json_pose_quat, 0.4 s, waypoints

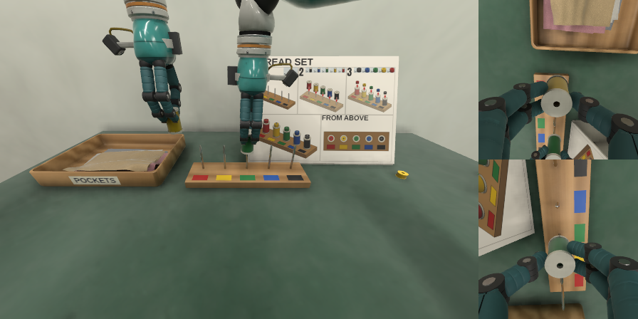R 535 2 114, 0 3 -100, -100 -5 0, 22, tips 0 -20 145, 12 18 147, -12 20 147. L 528 165 163, 0 -1 -100, 100 4 0, 22, tips 0 20 145, 12 -20 147, -12 -19 146. Base. Head 3 32. Camera 198 5 257, 85 5 -53, 5 -100 0
{"right": {"position": [0.535, 0.002, 0.114], "rotation": [0.011, -0.723, 0.691, 0.008], "gripper": 0.022, "thumb": [0.000, -0.020, 0.145], "index": [0.012, 0.018, 0.147], "middle": [-0.012, 0.020, 0.147]}, "left": {"position": [0.528, 0.165, 0.163], "rotation": [0.005, 0.692, 0.722, -0.004], "gripper": 0.022, "thumb": [0.000, 0.020, 0.145], "index": [0.012, -0.020, 0.147], "middle": [-0.012, -0.019, 0.146]}, "base": [0.000, 0.000, 0.000], "head": [0.054, 0.560]}

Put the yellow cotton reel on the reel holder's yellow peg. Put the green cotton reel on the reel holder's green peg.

{"right": {"position": [0.535, 0.002, 0.093], "gripper": 0.008, "thumb": [0.000, -0.008, 0.141], "index": [0.012, 0.007, 0.143], "middle": [-0.012, 0.010, 0.143]}, "left": {"gripper": 0.008, "thumb": [0.000, 0.007, 0.141], "index": [0.012, -0.008, 0.143], "middle": [-0.012, -0.010, 0.143]}}
